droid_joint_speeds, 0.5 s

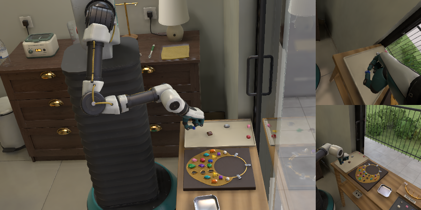R joints -21 33 115 38 -53 -12, 339 -314 36, 0 1 -100, 92 39 0, 2, tips 18 34 106, 18 58 108, 7 44 65, -10 41 58, -21 41 52. Torso joints 444. Base. Camera 147 -1714 1086, 3 84 -54, 99 -10 -10

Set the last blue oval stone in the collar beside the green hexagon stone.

[-0.01, -0.04, -0.17, -0.90, -0.02, 1.48, 1.00, 0.000, 0.000, 0.000, 0.000, 0.000, 0.000, 0.000, 0.002, -0.001, 0.000, 0.000, 0.000, 0.000, 0.000, 0.000, 0.000, 0.000, 0.000, 0.000]
